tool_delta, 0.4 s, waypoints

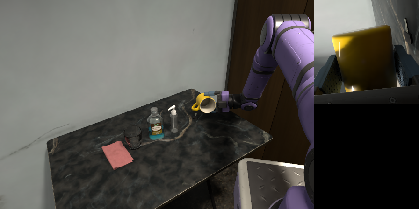R 209 554 861, -95 14 28, 7 97 -23, 78. Camera 643, -4 54 84, 100 8 0

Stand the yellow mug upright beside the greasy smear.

R461510451491502549490
